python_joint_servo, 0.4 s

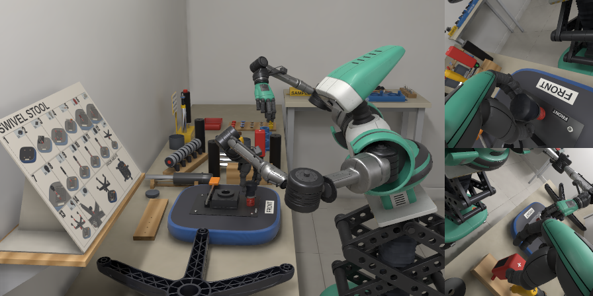R joints 131 74 -82 96 137 -107 -65, 441 -305 278, -1 -2 -100, -26 97 -2, 41, tips 15 19 125, 24 74 125, 6 75 126, -10 40 66, -22 39 60. L joints 106 43 -75 95 123 -86 -69, 500 77 142, 2 -4 -100, 53 85 -3, 53, tips 17 -14 125, 24 -83 125, 6 -81 126, -10 -41 57, -22 -41 51. Torso joints 94. Base. Camera 431 1555 777, 10 -94 -32, -99 -10 -2
right.servo_j([2.281, 1.288, -1.425, 1.675, 2.387, -1.864, -1.142])
right.gripper.move(0.041)
right.move_thumb(0.015, 0.019, 0.125)
right.move_index(0.024, 0.074, 0.125)
right.move_middle(0.006, 0.075, 0.126)
right.move_ring(-0.010, 0.040, 0.066)
right.move_little(-0.022, 0.039, 0.060)
left.servo_j([1.848, 0.747, -1.316, 1.656, 2.150, -1.503, -1.200])
left.gripper.move(0.053)
left.move_thumb(0.017, -0.014, 0.125)
left.move_index(0.024, -0.083, 0.125)
left.move_middle(0.006, -0.081, 0.126)
left.move_ring(-0.010, -0.041, 0.057)
left.move_little(-0.022, -0.041, 0.051)
torso.move(0.094)
base.move(0.000, 0.000, 0.000)

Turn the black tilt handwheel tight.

right.servo_j([2.277, 1.289, -1.429, 1.675, 2.385, -1.861, -1.145])
right.gripper.move(0.040)
right.move_little(-0.021, 0.039, 0.060)
left.servo_j([1.880, 0.994, -1.365, 2.007, 1.844, -1.078, -0.367])
left.gripper.move(0.057)
left.move_thumb(0.015, -0.011, 0.124)
left.move_middle(0.007, -0.082, 0.126)
left.move_ring(-0.010, -0.040, 0.065)
left.move_little(-0.021, -0.038, 0.058)
torso.move(0.096)
